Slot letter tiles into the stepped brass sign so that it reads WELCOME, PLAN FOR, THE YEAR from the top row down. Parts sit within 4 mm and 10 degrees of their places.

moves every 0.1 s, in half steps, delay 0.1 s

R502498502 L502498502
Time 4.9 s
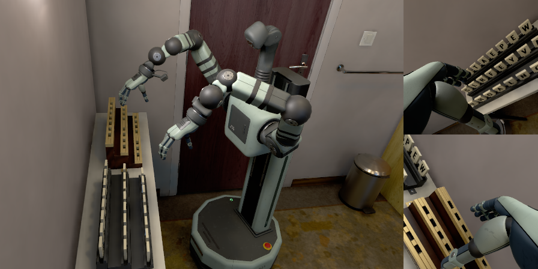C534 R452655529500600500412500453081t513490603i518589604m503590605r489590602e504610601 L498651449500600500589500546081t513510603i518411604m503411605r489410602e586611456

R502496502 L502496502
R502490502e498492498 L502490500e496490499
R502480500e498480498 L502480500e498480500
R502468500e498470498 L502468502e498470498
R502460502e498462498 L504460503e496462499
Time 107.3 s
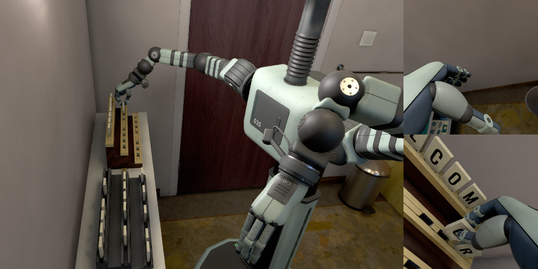C534 R428681574496600499402496480003t513531604i520547605m506547605r491536547e520625573 L539609338500600500567500575081t513510603i518411604m503411605r489410602e620566358

hold
hold
R504498497
R505498495
hold
hold
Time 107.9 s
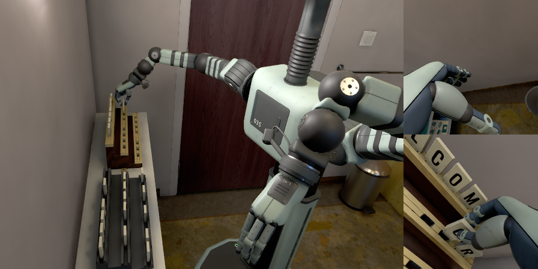C534 R429682573496600499402496480003t513531604i520547605m506547605r491536547e520625573 L539609338500600500567500575081t513510603i518411604m503411605r489410602e620566358

hold
R502502500502500498500
R502508500504502499500
R502512500
R504514501
R504514501500500500500
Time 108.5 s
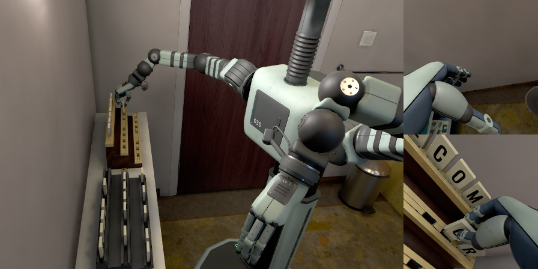C534 R429684574497600500402497481003t513531604i520547605m506547605r491536547e520625573 L539609338500600500567500575081t513510603i518411604m503411605r489410602e620566358

R504516499
R502514498e497512496
R502512500e499510496
R502506500
hold
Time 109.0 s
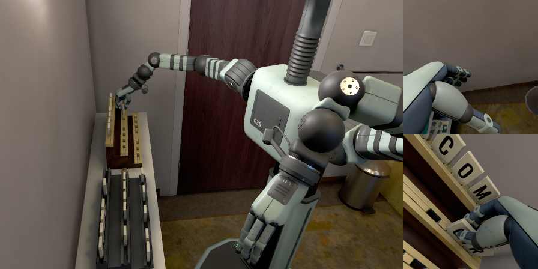C534 R429688574497600500402497481003t513531604i520547605m506547605r491536547e520627572 L539609338500600500567500575081t513510603i518411604m503411605r489410602e620566358

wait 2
Rt501508498i499496499m499496499
Rt500503499i500499499m500499499
Rt500499500i500501500m500501500
hold
Rt500499500i500501500m500501500
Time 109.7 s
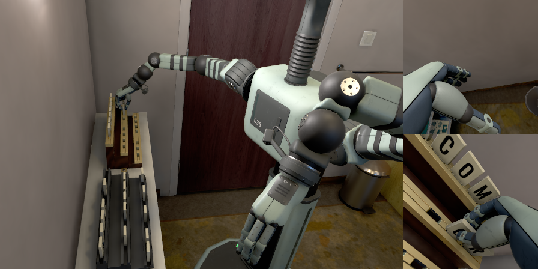C534 R429688574497600501402497481006t513529604i520548606m506549605r491536547e520627572 L539610338500600500567500575081t513510603i518411604m503411605r489410602e620566358

Ri500501500m500501500
Rt500497500i500503500m500503500
Ri500503500m500503500
Ri500504500m500503500r500499502
Rr500498505
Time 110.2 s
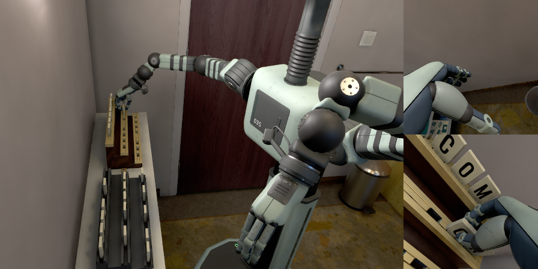C534 R429688574497600501402497481013t513527604i520552605m506552605r491536547e520627572 L539609338500600500567500575081t513510603i518411604m503411605r489410602e620566358

R502496498t500499500r501498506
R502484498r501499505
R502468498r500500504
R505462491m499500500
R509466475
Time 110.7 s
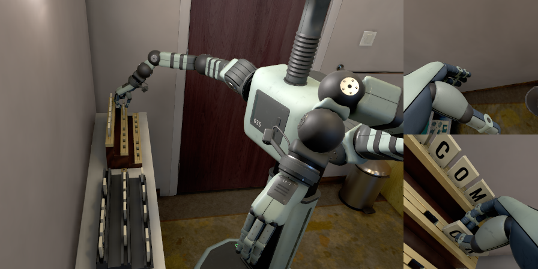C534 R429683573497600500402497481015t513526604i520553605m506553605r491534555e520626573 L539609338500600500567500575081t513510603i518411604m503411605r489410602e620566358

R517478448
R525488421t500498500i500501500m500502500
R529496405t500497500i500502500m500503500
R532500397e510518499
R532502395e503516496
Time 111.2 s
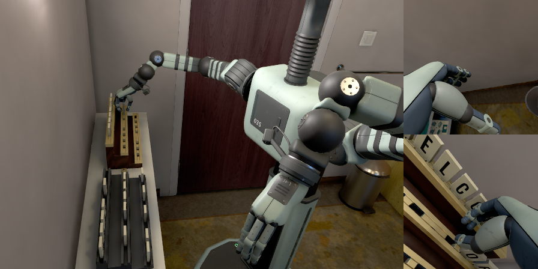C534 R434681553497600501402497481019t513523604i520555605m505555605r491534555e525630573 L539609338500600500567500575081t513510603i518411604m503411605r489410602e620566358

R530504395e495508495
R530504397e481496491
R530504397500498498500e473486492
R528504397
R528504397
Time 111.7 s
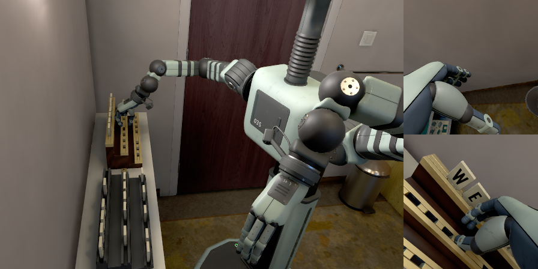C534 R441682525498600501402498480020t513523604i520555605m505556605r491534555e520629572 L539609338500600500567500575081t513510603i518411604m503411605r489410602e620566358

R527504399498500500500
R525502402
R524502406e401362437
R524504406500502498500e400370404
R525506400e408402383
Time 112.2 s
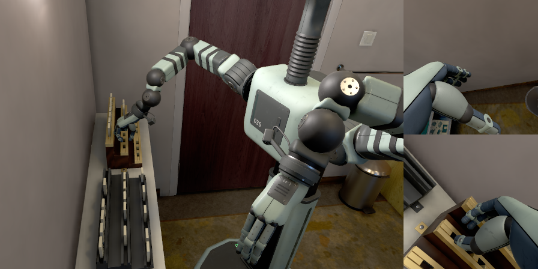C534 R447684499498600501402499481020t513523604i520555605m505556605r491534555e498601559 L539610338500600500567500575081t513510603i518411604m503411605r489410602e620566358

R524504396
R522502394
R522504394
R520504396
R522504396498498500500
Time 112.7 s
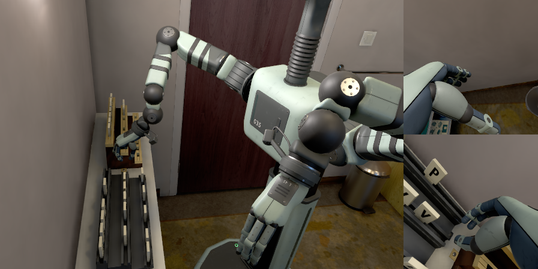C534 R453686471499600501402499481020t513523604i520555605m505556605r491534555e481589524 L539610338500600500567500575081t513510603i518411604m503411605r489410602e620566359

R522504396
R522504396e493508384
R520504396e501514387
R519506398e508518394
R519508404e515520401
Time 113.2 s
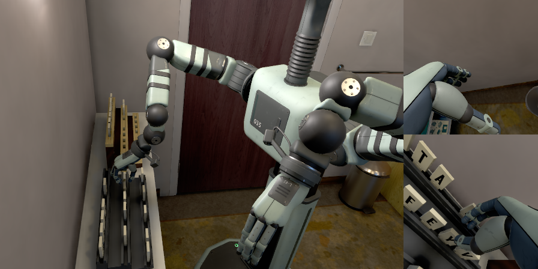C534 R458688443500600500402500480020t513523604i520555605m505556605r491534555e480591494 L539610338500600500567500575081t513510603i518411604m503411605r489410602e621566358

R518510412e518526412
R515512433
R510512457
R505508480
R501502494
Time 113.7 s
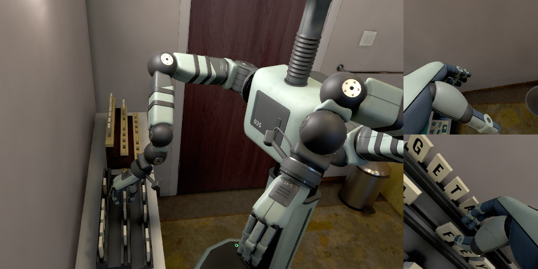C534 R461691427500600500402500480020t513523604i520555605m505556605r491534555e483595479 L539610338500600500567500575081t513510603i518411604m503411605r489410602e621566358

hold
hold
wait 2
R501500504
R499500508
hold
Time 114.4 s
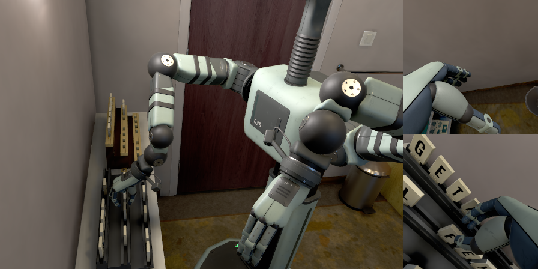C534 R461691427500600500402500480020t513523604i520555605m505556605r491534555e483596479 L539610338500600500567500575081t513510603i518411604m503411605r489410602e621566358

hold
hold
R500508502
R500518500t500502500i500498500m500499500
R500524500t500504500
R500524502t500508498i499496499m500497499r500500498
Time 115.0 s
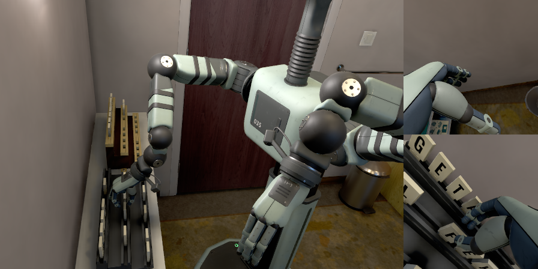C534 R461694427500600500402500480019t513524604i520554606m505555605r491534555e483598479 L539610338500600500567500575081t513510603i518411604m503411605r489410602e621566358

R501522504t500502500i500497500m500498500r500499500
R501516504t500503500i500495500m500496500
Rr500500501
Rt500503500i500495500m500496500
Rt500503500i500495500m500496500
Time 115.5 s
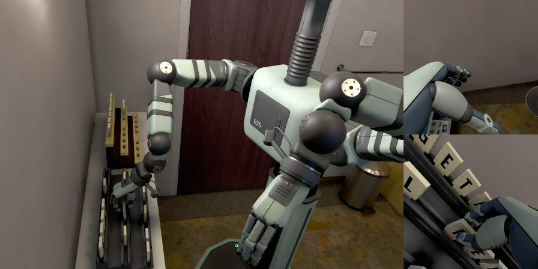C534 R460698427500600500402500480008t513529604i520549605m505551605r491534555e483600478 L539610338500600500567500575081t513510603i518411604m503411605r489410602e621566358

R502496502t500504500i500494500m500496500
R502482502t500499500i500500499m500496500
R500464502t500502500i499497499m501500500
R499436506t501507498i499496498m500499499
R500414514t501512496i499494498m500498498r500500498
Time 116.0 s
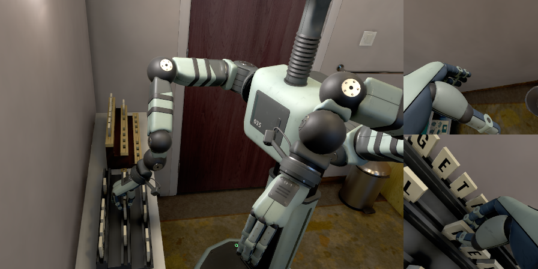C534 R460693427500600500402500480006t513528605i520546606m506548605r491534555e483595480 L539610338500600500567500575081t513510603i518411604m503411605r489410602e621566358

R496410532t501513496i498493498m499495498
R491422551r500500498e496450562
R484454577r500500498e488472579
R478482594m500495497r500500498e486488593
R476500606i499493497r500500498e487500601
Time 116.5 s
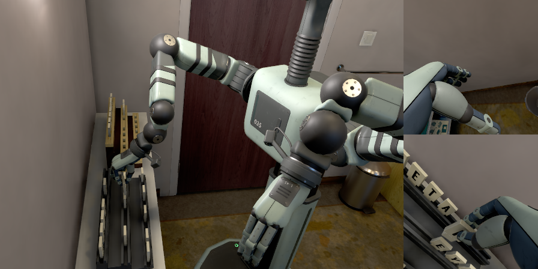C534 R458675440499600500402499480004t512530605i520546606m505548605r491534552e482583498 L539610338500600500567500575081t513510603i518411604m503411605r489410602e621566358

R478504610
R477504612t502512496r500500498
R479502612
R479502612r500501498
R477502612e533536629
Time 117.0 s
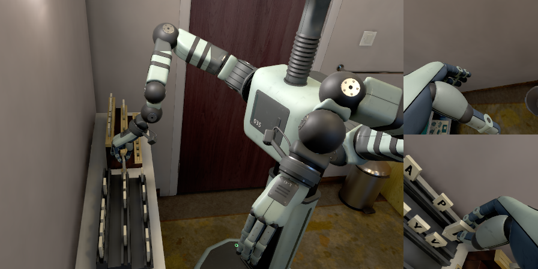C534 R452676468499600500402499480003t512530605i521545606m505548605r491534550e484586530 L539610338500600500567500575081t513510603i518411604m503411605r489410602e621566358

R477504612500500502500
R478504610i498494498r500501498
R478504610500500502500
R478502610
R480504608500500502500
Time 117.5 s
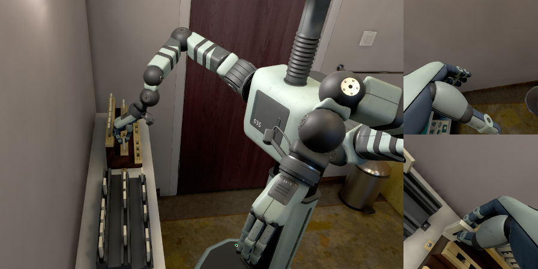C534 R445677498498600499402498480003t512530605i520545606m505548605r491536547e501604562 L539609338500600500567500575081t513510603i518411604m503411605r489410602e620566358

R478504606e586632564
R478506608e576610536
R479506610500498500500e564576520
R479504610
R478502610
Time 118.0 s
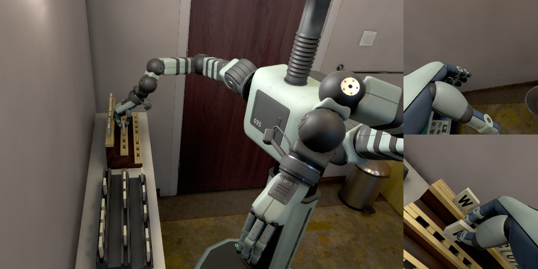C534 R439678526497600498402497480003t512530605i520545606m505548605r491536547e520630572 L539610338500600500567500575081t513510603i518411604m503411605r489410602e620566358

R478502610502500502500
R478502608
R479504602
R480506592e494494499
R485510571
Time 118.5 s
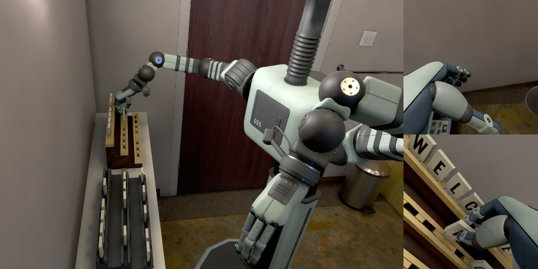C534 R433679555496600499402496479003t512530605i520545606m505548605r491536547e523630573 L539609338500600500567500575081t513510603i518411604m503411605r489410602e620566358

R492512545
R499508522
hold
hold
Rt503512496m499496499
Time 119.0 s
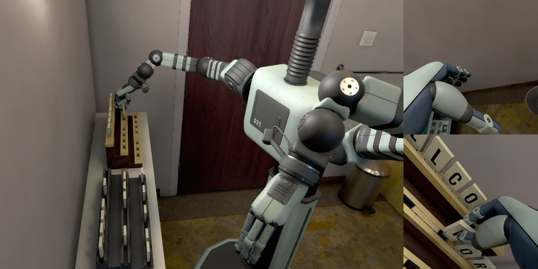C534 R431682563496600499402496479003t512530605i520545606m505548605r491536547e523630573 L539610338500600500567500575081t513510603i518411604m503411605r489410602e620566358

R502498498
hold
R502498498498506500500
R502500498496514499500
R504502499494516499500
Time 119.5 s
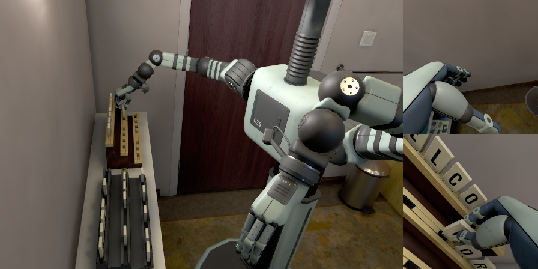C534 R431682563496600498402496482004t513530605i520546606m504548605r491536547e523630573 L539609338500600500567500575081t513510603i518411604m503411605r489410602e620566358

R504504499494514499500
R504506499498510500500
R502508500
R502512500
R502516500
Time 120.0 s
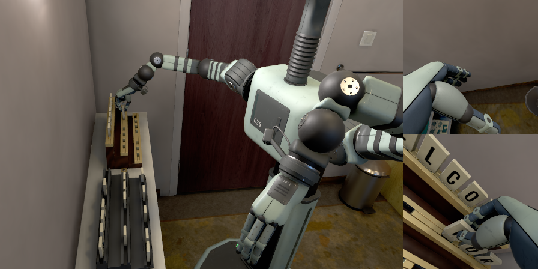C534 R431684563497600496400496491004t513530605i520546606m504548605r491536547e524631573 L539609338500600500567500575081t513510603i518411604m503411605r489410602e620566358

R502518498
R502514498
R502508498
R502502500
hold
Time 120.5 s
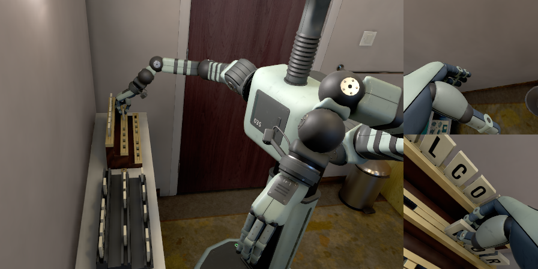C534 R431687563496600496400496491003t513531605i520546606m504548605r491536547e524632572 L539609338500600500567500575081t513510603i518411604m503411605r489410602e620566358

hold
Rt501509497i499495498
R504502501t500503499i500498499m500499499
Rt500499500i500501500m500501500
hold
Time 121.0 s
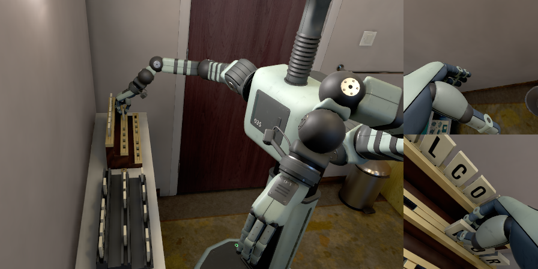C534 R431687563496600496400496491005t512530605i520546606m504548605r491536547e524632572 L539610338500600500567500575081t513510603i518411604m503411605r489410602e620566358

Rt500499500i500501500m500501500
Ri500501500m500501500
Rt501497500i500503500m500503500
Rt501496500i499506500m500505500r500499502
Rt500497500m500503500r500499504
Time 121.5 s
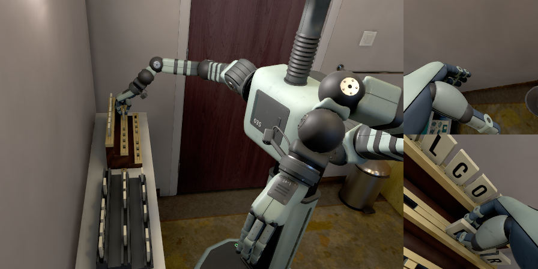C534 R431688563497600496400496491010t513527605i520549606m505551605r491536547e524632572 L539609338500600500567500575081t513510603i518411604m503411605r489410602e620566358

Rt500499500r500499504
R502496500m501500500r500499505
R502482500i500500499r500499505
R502468498
R506464489
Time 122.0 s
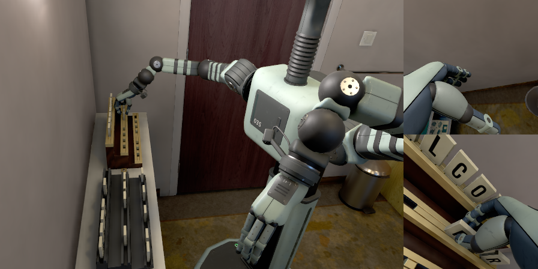C534 R431686563497600496400496491015t513525605i519553605m505553605r491534554e524631573 L539609338500600500567500575081t513510603i518411604m503411605r489410602e620566358

R511470475
R523482451e508514499
R532492424t500499500i500502500m500502500e512522498
R538502408500498500500t500498500i500503500m500503500e510520497
R539506400m500502500e504512497
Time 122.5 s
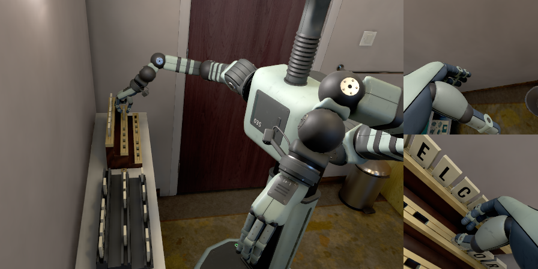C534 R435681551497600496400496491017t513525605i519554605m506554605r491534555e526634573 L539609338500600500567500575081t513510603i518411604m503411605r489410602e620566358

R540510398500496498500e495506495
R540512398
R541514401502496498500
R541512401502494498500
R539510400500494498500e449466487
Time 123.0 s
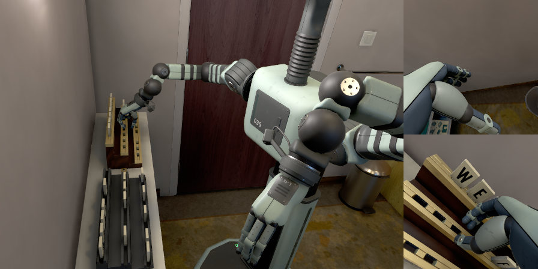C534 R445685524498600498401498488020t513523605i519556605m506555605r491534555e522632571 L539610338500600500567500575081t513510603i518411604m503411605r489410602e620566358

R537510402500494500500e434436483
R531508419502496500500e417388475
R526506441e413356458
R523506451500498498500e420366437
R528508439500496498500e419396413
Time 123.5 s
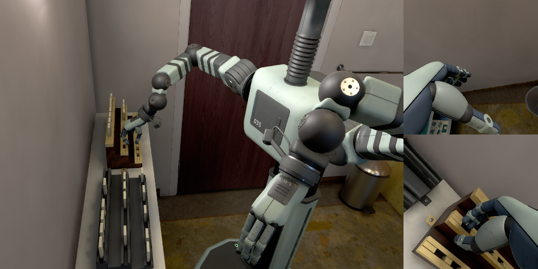C534 R453687503499600499401498484020t513523605i519556605m506555605r491534555e501605562 L539609338500600500567500575081t513510603i518411604m503411605r489410602e620566358

R532508422502496500500
R537510406502496500500
R538512398
R538512398500498500500
R539512400
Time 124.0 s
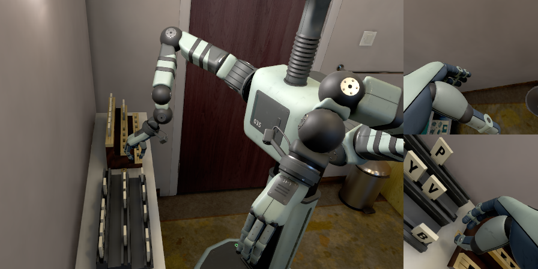C534 R461691480500600500402500481020t513523605i519556605m506555605r491534555e481591526 L539610338500600500567500575081t513510603i518411604m503411605r489410602e620566359

R539512404
R536514410
R530516425
R521518448
R512514471
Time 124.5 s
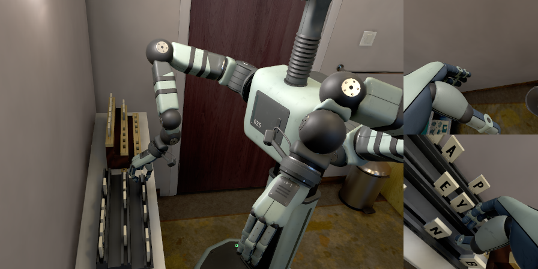C534 R470695456500600500402500480020t513523605i519556605m506555605r491534555e479594495 L539610338500600500567500575081t513510603i518411604m503411605r489410602e621566359

hold
hold
hold
hold
R501510504
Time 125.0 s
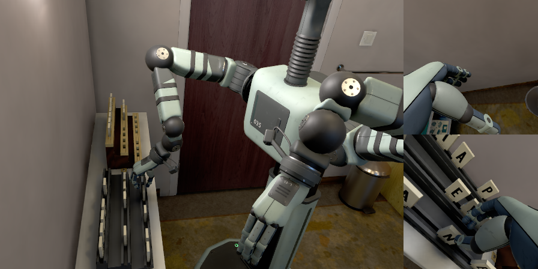C534 R471697454500600500402500481020t513523605i519556605m506555605r491534555e479594493 L539610338500600500567500575081t513510603i518411604m503411605r489410602e621566359

R501520504t500502500m500498500
R501526504t500503499m500499500
R501526504t500507498i500498500m500497499r500500499
R501520504t500503500m500497500r501500500
R502514502t500502500i500496500m500495500
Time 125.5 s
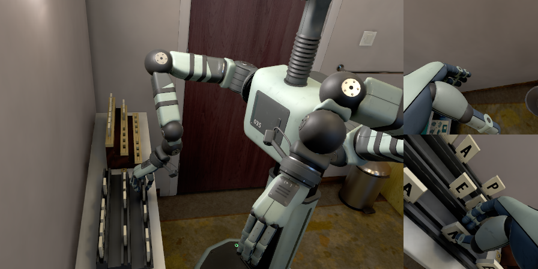C534 R471702455500600500402500481014t513528604i519555605m506553605r491534555e479599492 L539610338500600500567500575081t513510603i518411604m503411605r489410602e621566359

Rt500501501i500496501r500500501
R502502502t500503500i500496500m500495500
Rt500503500i500495500m500495500
R502498502t500504500i500494500m500495500
R502484502t500499500i500495500m500501500
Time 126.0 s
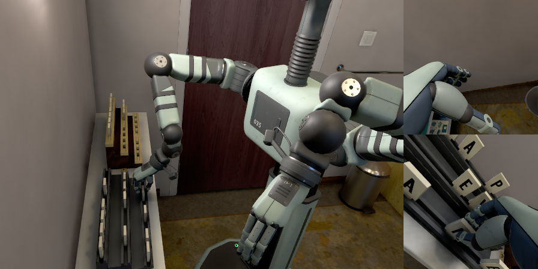C534 R471704454500600500402500481006t513529605i520549606m506547606r492534556e479600491 L539610338500600500567500575081t513510603i518411604m503411605r489410602e621566359

R500466502i500494500e500478514
R497440510t500506499i500498499m499496499e502456529
R493424525t501512497i499497498m499493498r500500498e503444551
R483424550t501515495i499496497m499492497
R474438575t502515495m500494497r500500497
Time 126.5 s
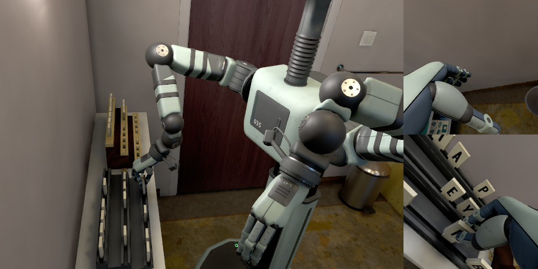C534 R470691458500600500402500480004t512529605i520545606m505546606r492534555e480588502 L539610338500600500567500575081t513510603i518411604m503411605r489410602e621566358

R466460592i499496497
R463478600t501512496r500500498
R462488602i499494498r500500498
R462492602e555544665
R462494602500498502500r500500498e572566659
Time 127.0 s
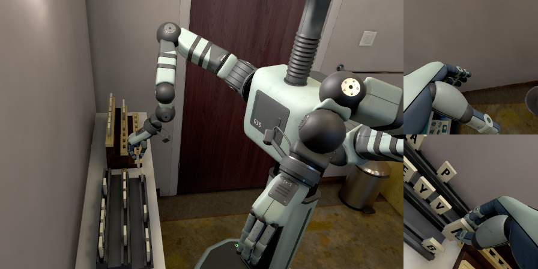C534 R460682482500600500402500481003t513530605i520547606m506546606r492534551e488590542 L539610338500600500567500575081t513510603i518411604m503411605r489410602e621566358

R463494600e588590645
R466496586r500501498e590620615
R472498573500498500500e585642578
R470498573e578636549
R467496580r500501498e571608529
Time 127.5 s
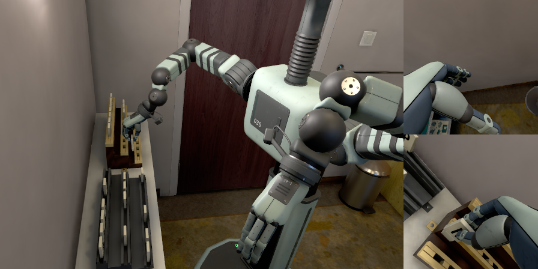C534 R451681505498600499402498480003t513530605i521546606m506546606r492535549e511621569 L539609338500600500567500575081t513510603i518411604m503411605r489410602e620566358

R463496596500500500500
R460494602
R459494599500500502500
R460498592
R464502578
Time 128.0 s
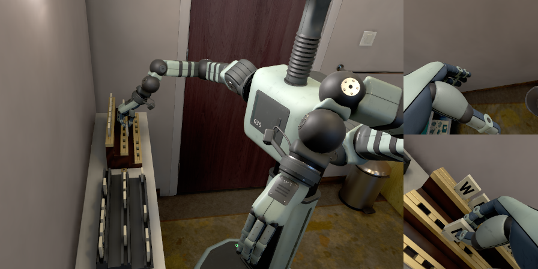C534 R440680530498600499402498480003t513530605i521546606m506546606r491535547e522632572 L539609338500600500567500575081t513510603i518411604m503411605r489410602e620566358

R474506557
R485508534e498504498
R494504515
hold
hold
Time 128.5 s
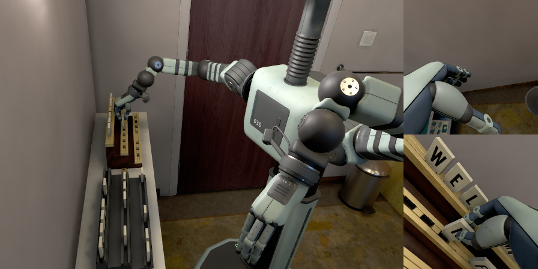C534 R435682542498600499402498480003t513530605i521546606m506546606r491535547e522632572 L539610338500600500567500575081t513510603i518411604m503411605r489410602e620566358

hold
hold
hold
R504498497
hold
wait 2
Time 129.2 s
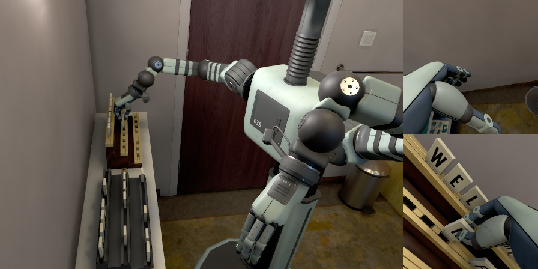C534 R435682541498600499402498480003t513530605i521546606m506546606r491535547e522632572 L539609338500600500567500575081t513510603i518411604m503411605r489410602e620566358

R504500503499498504500
R505504505501496506500
R505510505
R504512501500498502500
R502516498
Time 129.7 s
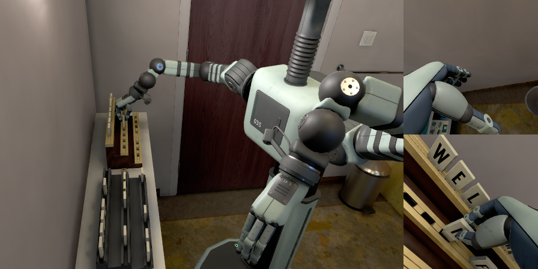C534 R435684542495600499403495478003t513530605i521546606m506546606r491535547e525634572 L539609338500600500567500575081t513510603i518411604m503411605r489410602e620566358

R502516500
R502516500
R502512500
R502506500
hold
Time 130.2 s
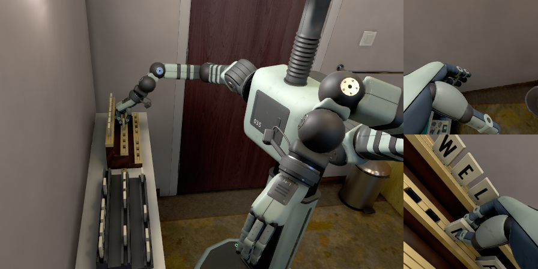C534 R435687542495600499403495477003t514530605i521546606m506546606r491535547e525635572 L539609338500600500567500575081t513510603i518411604m503411605r489410602e620566358

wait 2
Rt500509497i498495498m499496498r500501500
Rt500503499i499498499m500498499r500501500
Rt500499500i500501500m500501500r500499500
Rr500499500
Ri501501500m500501500
